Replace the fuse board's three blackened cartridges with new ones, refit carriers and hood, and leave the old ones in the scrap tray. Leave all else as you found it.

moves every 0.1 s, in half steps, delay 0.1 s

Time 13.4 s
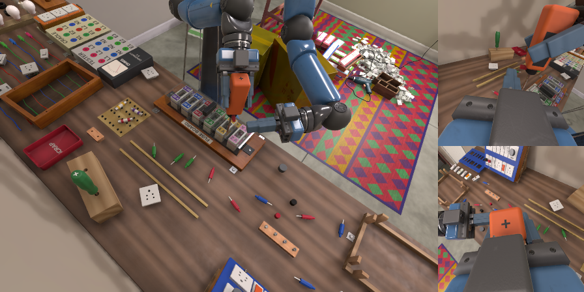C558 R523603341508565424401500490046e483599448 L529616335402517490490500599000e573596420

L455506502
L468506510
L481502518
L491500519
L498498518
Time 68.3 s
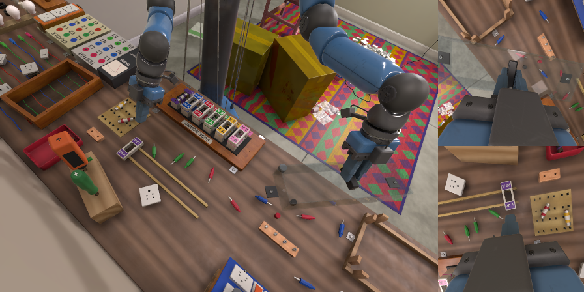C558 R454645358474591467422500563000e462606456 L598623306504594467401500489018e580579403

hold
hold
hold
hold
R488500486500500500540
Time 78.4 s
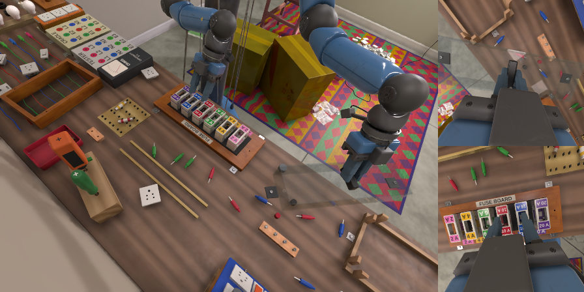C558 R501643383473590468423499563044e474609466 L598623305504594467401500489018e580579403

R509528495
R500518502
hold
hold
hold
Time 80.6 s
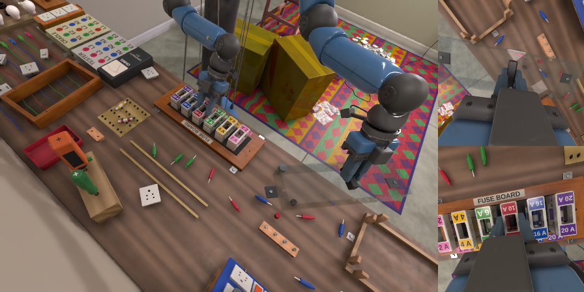C558 R503655381473591467422499563033e474609467 L598623305504594467401500489018e580579403

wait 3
R500494500
R500488502
R500478502
R500472502
R500474502
R500480502
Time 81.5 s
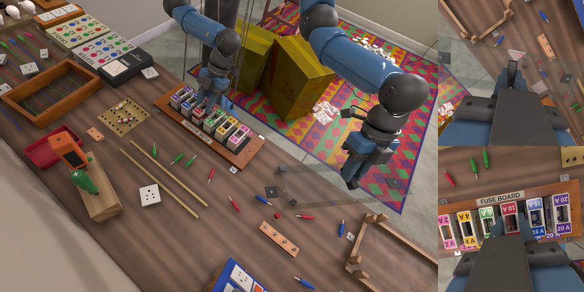C558 R503651381473591467422500563033e475608466 L598623305504594467401500489018e580579403

hold
hold
hold
R500498502
R498494502
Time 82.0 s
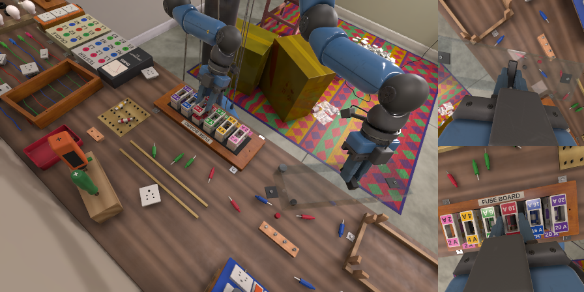C558 R503649381473591467422500563033e475608466 L598623305504594467401500489018e580579403

R494478499
R485464492
R459470472
R434486454
R421500445
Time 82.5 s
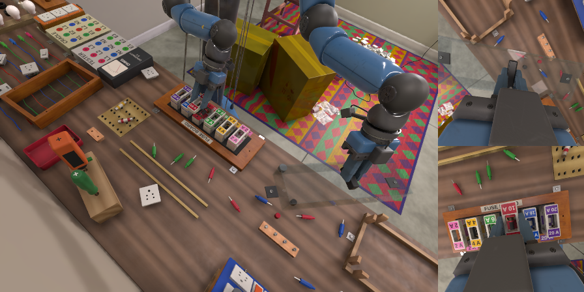C558 R494644375473591467422500563033e473608463 L598623305504594467401500489018e580579403

R417506444
R415508444
R417508444
R419508444
R419508446
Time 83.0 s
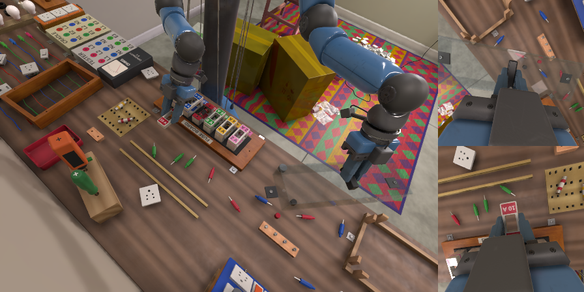C558 R471646360473591468422499563033e468606455 L598623305504594467401500489018e580579403

R417506444
R417508444
R419514446
R426524451
R448546467
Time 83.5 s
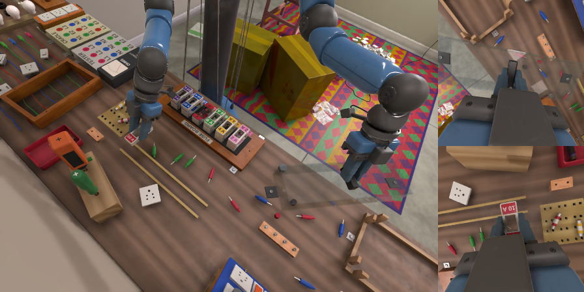C558 R449651344473591468422499563033e461600444 L598623305504594467401500489018e580579403

R474566482
R493562495
R502546500
R503532505
R501522504
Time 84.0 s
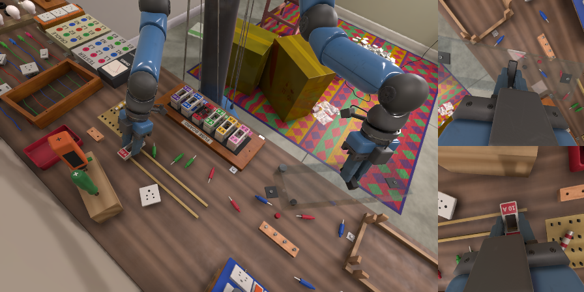C558 R446665342473591467422499563033e460598440 L598623305504594467401500489018e580579403

hold
R500502502
hold
hold
R500500500500500500513
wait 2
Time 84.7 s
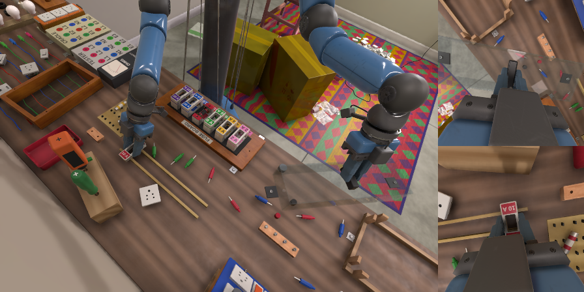C558 R446667342473591467422500563038e460598440 L598623305504594467401500489018e580579403

hold
R500494500
R500472502
R503448505
R514426512498500502500
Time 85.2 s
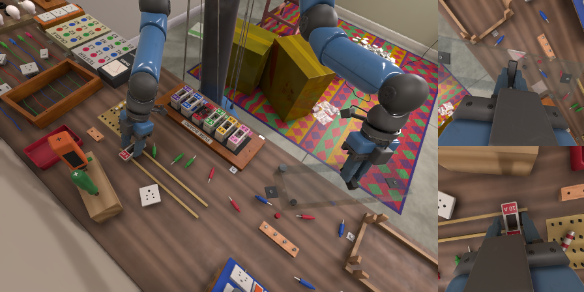C558 R446661342473590467422500563046e460599441 L598623305504594467401500489018e580579403

R531416523497500504478
R555434540493500507500
R575462553489500509500
R584480560488500511500
R588486563488500511500
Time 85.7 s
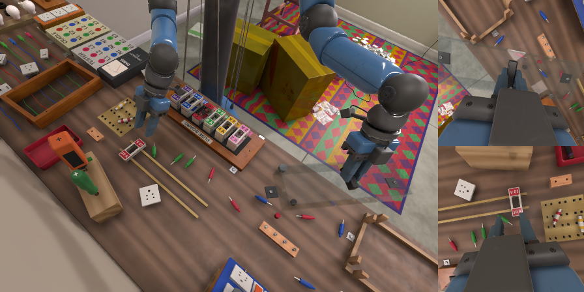C558 R462646353467586460422499563024e466606454 L598623305504594467401500489018e580579402

R588488563487500508500
R586488561487500508500
R586488561488500511500
R588490563488500511500
R588488561489500509500
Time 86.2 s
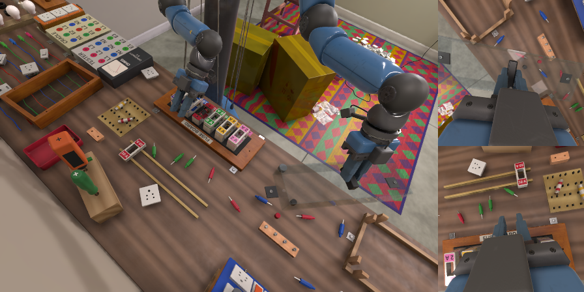C558 R487643370460577450422500563024e471609468 L598623305504594467401500489018e580579403

R585494558489500509500
R566520548491500507500
R546550535493500505500
R522560517
R505554505
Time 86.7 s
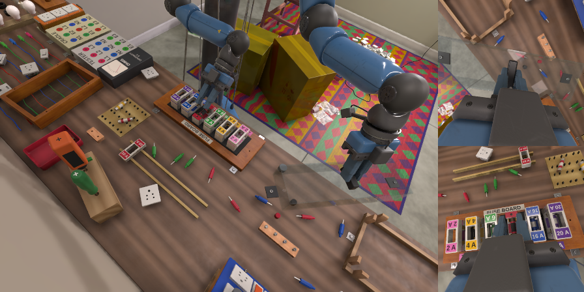C558 R502651381455570445422500563024e475610472 L598623305504594467401500489018e580579403

R500542500
R500528500
R500514502
hold
hold
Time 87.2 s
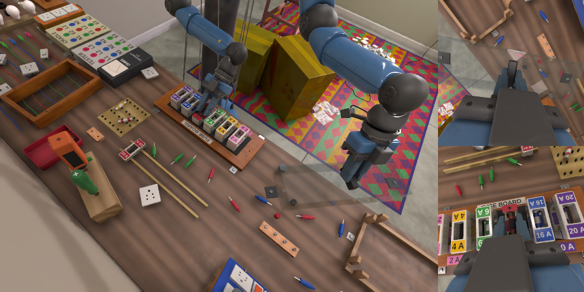C558 R502658381455570445422500563024e475610472 L598623305504594467401500489018e580579403

R500498500500500500476
hold
hold
hold
R500500502
hold
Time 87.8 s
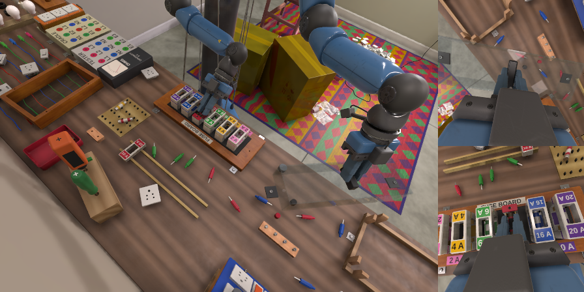C558 R502658381455570445422500563013e475610472 L598623305504594467401500489018e580579403

hold
hold
R500486500
R500470500
R500450500
R494438501
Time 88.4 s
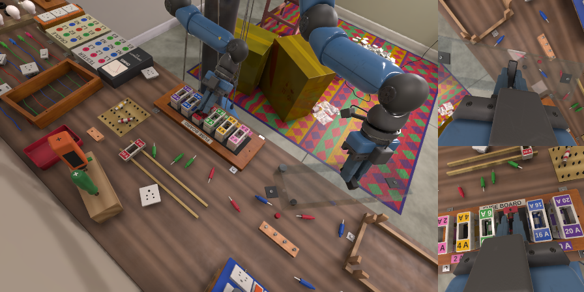C558 R503652380456571445422500563013e475610472 L598623305504594467401500489018e580579403

R465438493
R434448483500498500500
R409470475500496500500
R397490471500496500500
R393498469498496502500
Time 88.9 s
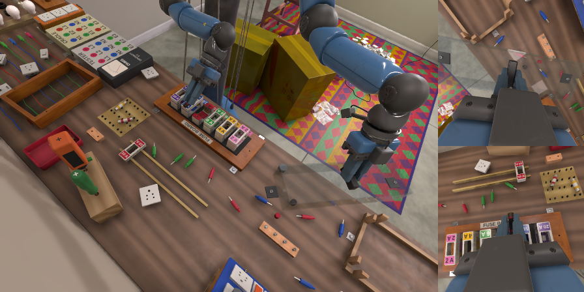C558 R484641375457571444421500561013e468611475 L598623305504594467401500489018e580579403

R393500471498496502500
R395500471500496500500
R395500471500496500500
R393498471498496502500
R393500471498496502500
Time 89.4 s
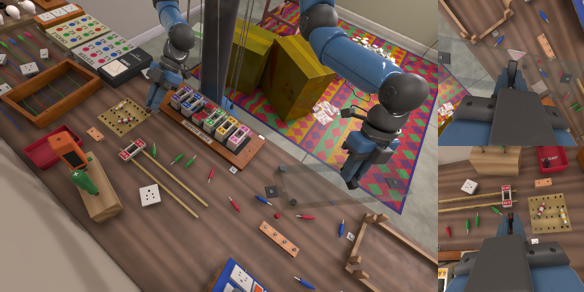C558 R455641367459571442418500557013e461612478 L598623305504594467401500489018e580579403

R393500471500496500500
R395500469500496500500
R395500469500494500500
R395498469
R393498471500496502500
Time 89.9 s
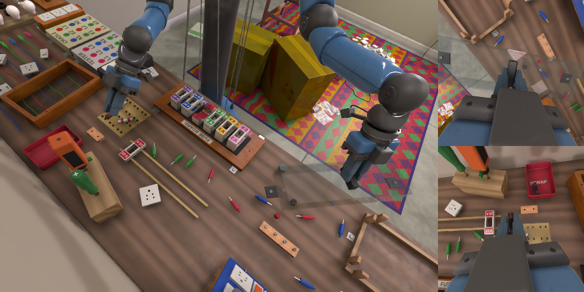C558 R426641359462571441416500554013e457611473 L598623305504594467401500489018e580579403

R395500471498496502500
R395500471498496500500
R395500471500496500500
R395502469500496500500
R399510472500496500500
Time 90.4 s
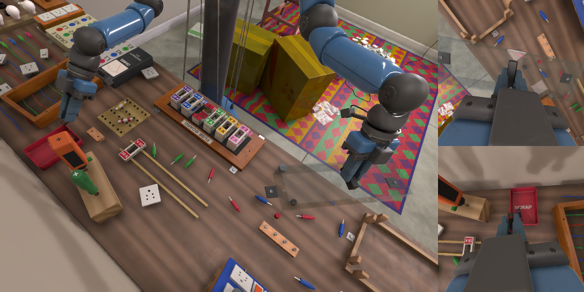C558 R396642351464570439413500550013e447607461 L598623305504594467401500489018e580579403

R420534479500496500500
R445556486
R473556494
R492540499
R502522500
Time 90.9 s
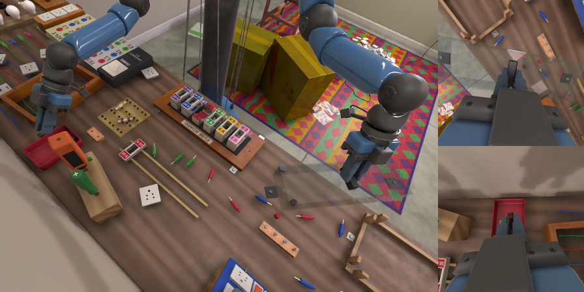C558 R383654347465570438413500549013e440604454 L598623305504594467401500489018e580579403

hold
hold
hold
hold
R502518502
R502536502
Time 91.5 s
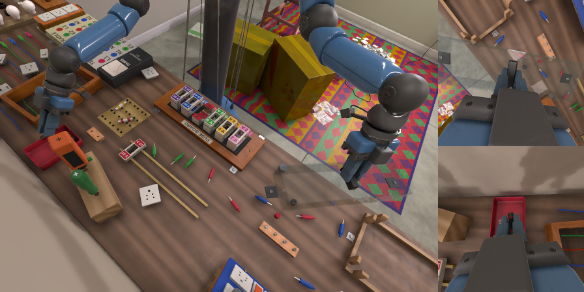C558 R383655347465570438413500549013e440603454 L598623305504594467401500489018e580579403

R502542502
R500542502
R500534502
R500522502500500500510
R500510502500500500508
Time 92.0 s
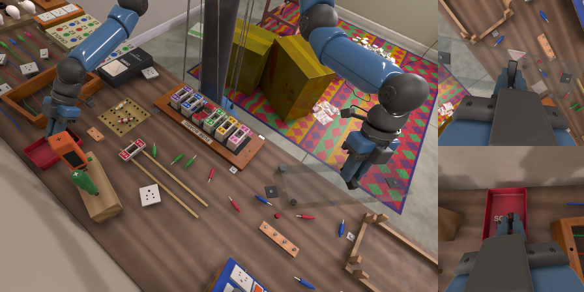C558 R383666347465570438413500549013e439602452 L598623305504594467401500489018e580579403

hold
R500498500
hold
hold
hold
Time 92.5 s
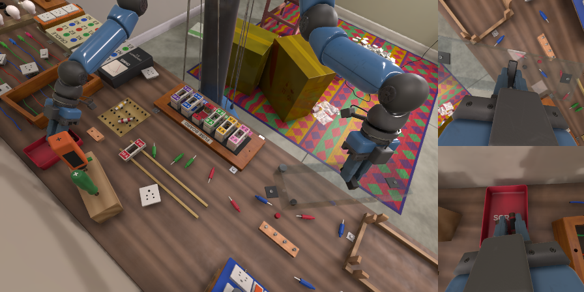C558 R383667347465570438413500549021e439602451 L598623305504594467401500489018e580579403

hold
hold
R500476502
R500450502
R502424502
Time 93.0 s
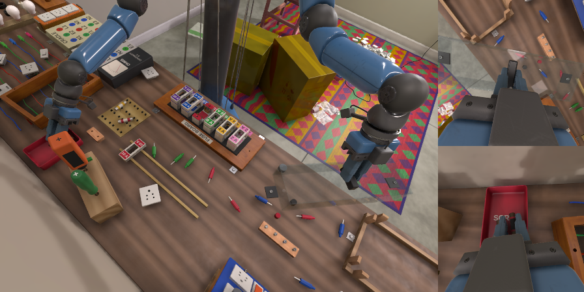C558 R383663347465570438413500549021e440603453 L598623305504594467401500489018e580579403

R507410505
R519416511500504498500
R532438519503510496500
R547462527505520495500
R560480535507530495500
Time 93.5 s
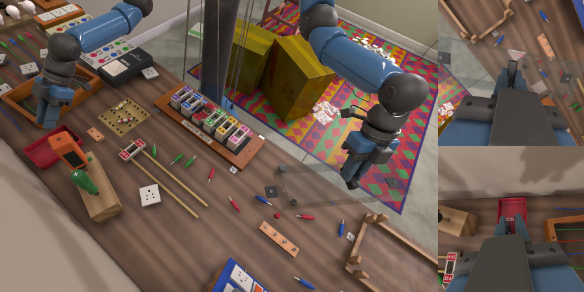C558 R389643350463572441415501553021e445606458 L598623305504594467401500489018e580579403

R571494542507534493500
R578502545507536493500
R580506548507536493500
R580508548507534491500
R582508548507534491500
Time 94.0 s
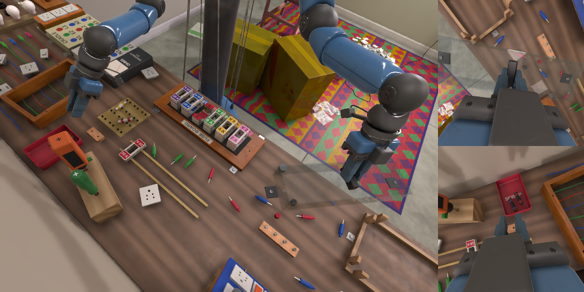C558 R409643362452578459437502578021e454609463 L598623305504594467401500489018e580579403

R580508546507534493500
R571518542507534491500
R562530535507532491500
R547548525505520495500
R530562516502508498500
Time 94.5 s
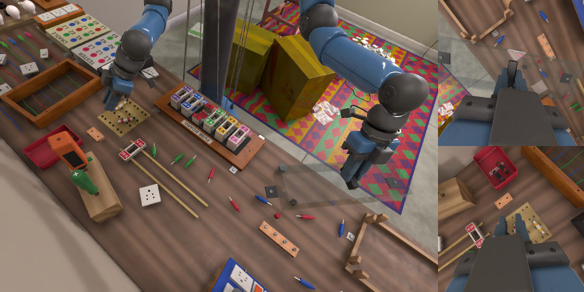C558 R429648372449583479463500593021e459609464 L598623305504594467401500489018e580579403

R515556510
R505538505
R500518502
hold
hold
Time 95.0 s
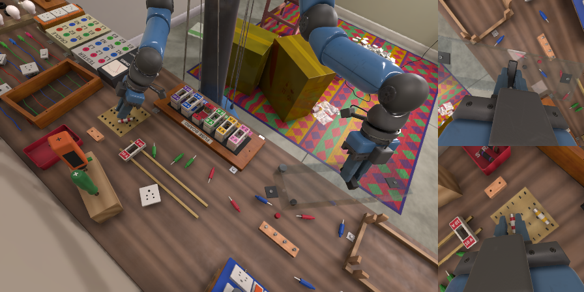C558 R432659374449584481465500594021e459610465 L598623305504594467401500489018e580579403

hold
hold
R504512503
R507524505
R505528505
R504526503
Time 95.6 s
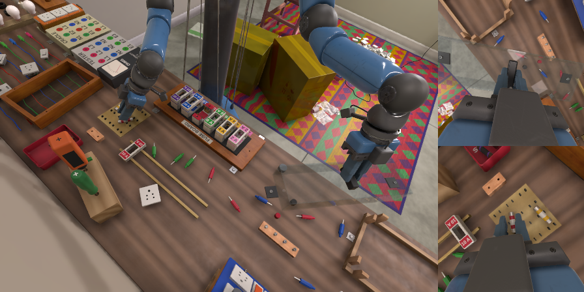C558 R433663374449584481465500594021e460610466 L598623305504594467401500489018e580579403

R502522502
R500518502
R500510502
hold
R500500500500498500479
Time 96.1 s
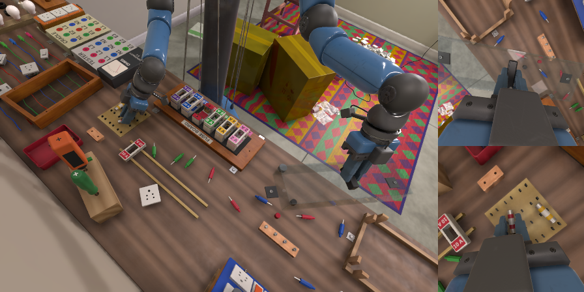C558 R433667375449584481465500594021e460610466 L598623305504594467401500489018e580579403

hold
hold
hold
hold
R497500504
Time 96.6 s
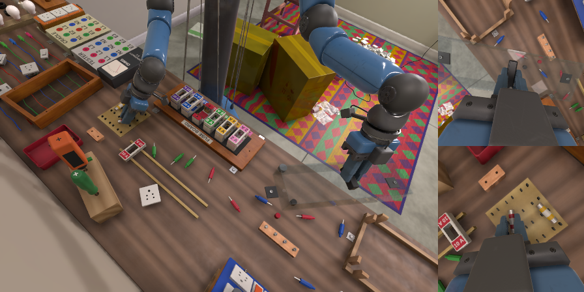C558 R433667375449584480464500593013e460610466 L598623305504594467401500489018e580579403

hold
hold
hold
hold
R498478502
R498452500
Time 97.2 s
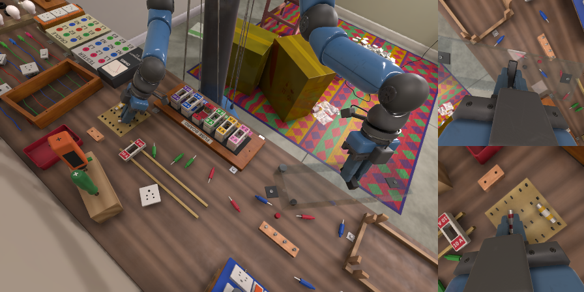C558 R433665375449584480464500593013e460610466 L598623305504594467401500489018e580579403

R502428500
R510410503
R533412507500494500500
R559428508500488500500
R581458509500482500500
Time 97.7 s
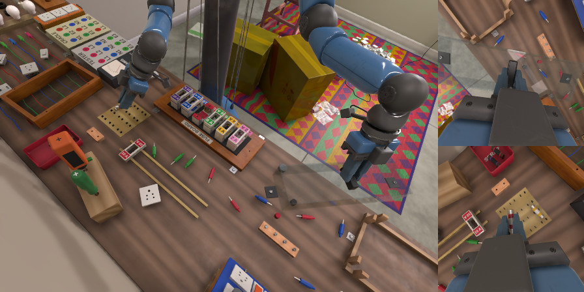C558 R440644375450584477460501591013e461610467 L598623305504594467401500489018e580579403

R595482511500480500500
R601494512502478500500
R603498512500478500500
R603500512500478500500
R603500512500478498500
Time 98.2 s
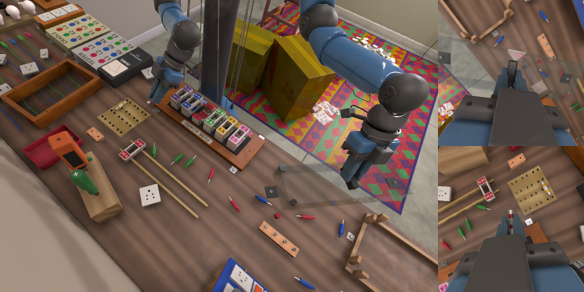C558 R467642378455583468442500581013e466610470 L598623305504594467401500489018e580579403

R603500512500478498500
R603500512500478500500
R604498510500476500500
R599504512500478498500
R581524511500482498500
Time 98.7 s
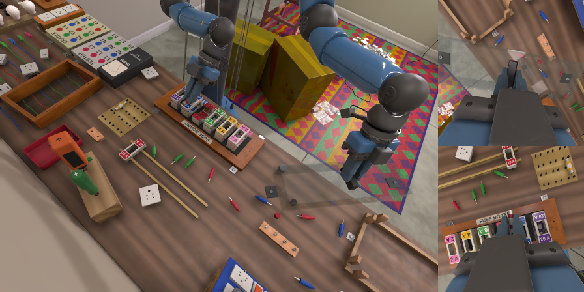C558 R496642381463584460426500567013e473609469 L598623305504594467401500489018e580579403

R555542508500488500500
R528546504500494500500
R508536501500498498500
R500518502
R498504502
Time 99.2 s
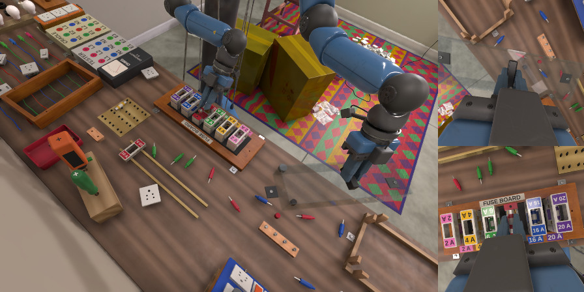C558 R504651382465584458422500563013e475609469 L598623305504594467401500489018e580579403

hold
hold
hold
R498506500498498502500
R496514499498496502500
R496518501498496502500
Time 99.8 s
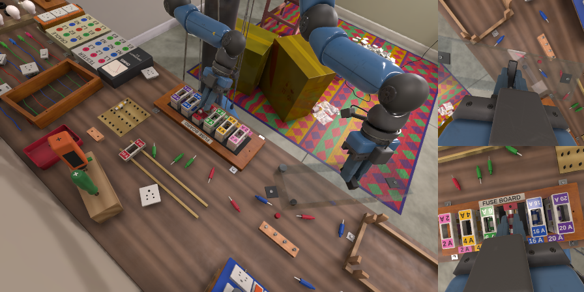C558 R503653382465583456422500562013e474609470 L598623305504594467401500489018e580579403

R496516501
R498518502500498500500
R496522501
R496520499
hold
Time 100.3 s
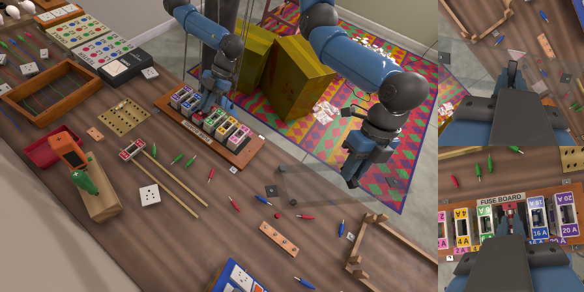C558 R503656382466582455421500561013e474610471 L598623306504594466401500489018e580579403

hold
hold
hold
R494518499
R494524499
R494526499
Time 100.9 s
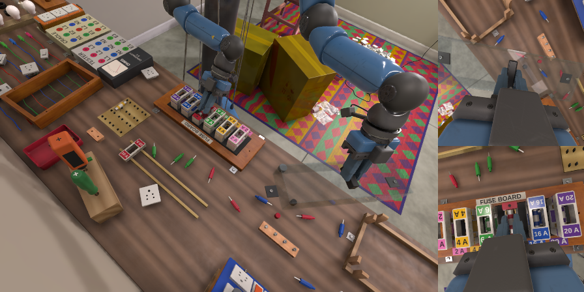C558 R503657381466582455421501561013e474610471 L598623306504594466401500489018e580579403

R494528501
hold
hold
R494520501
R496514501
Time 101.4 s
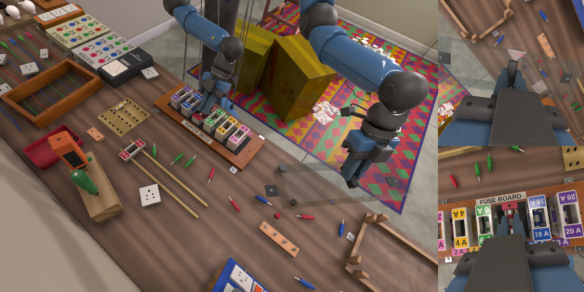C558 R503657381466582454421501561013e474610471 L598623306504594466401500489018e580579403

R496508501
R498504502
R498502502
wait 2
R498502502502500500510
R498502502502500500506
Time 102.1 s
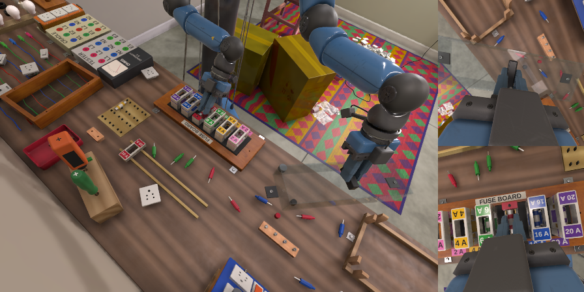C558 R503657381466583455421500561013e474610471 L598623305504594467401500489018e580579403

hold
hold
hold
hold
R500494500
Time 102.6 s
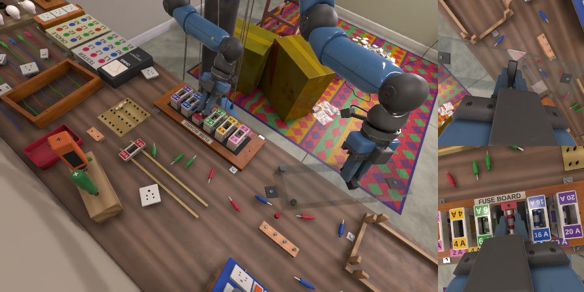C558 R503658382466583456421500561019e474610471 L598623305504594467401500489018e580579403

R500482500
R497480495
R491486489
R491494489
R495498495
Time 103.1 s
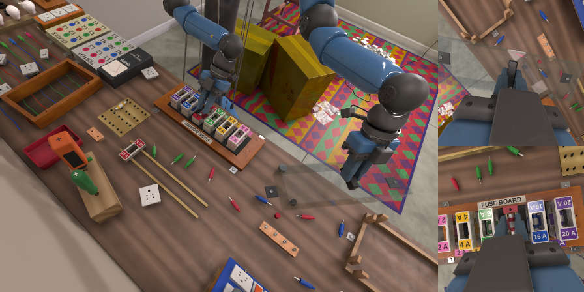C558 R502654379466583456421500561019e474609470 L598623305504594467401500489018e580579403

hold
hold
R500500502498500500481
hold
hold
